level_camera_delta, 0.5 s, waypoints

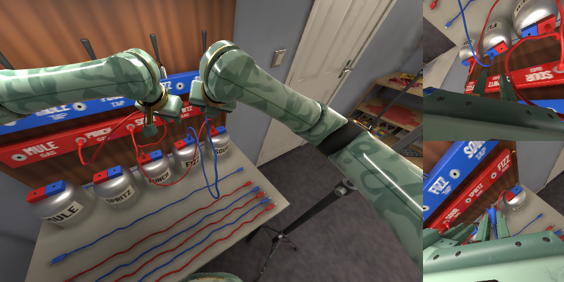R -16 232 384, -20 72 66, 97 24 4, 15. L -126 274 384, 9 86 50, -97 -4 24, 27. Base. Camera 614, 0 69 72, 100 0 0

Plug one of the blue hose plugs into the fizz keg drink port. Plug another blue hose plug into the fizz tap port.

R440472593518457516486 L437495417478531510500 B500500500
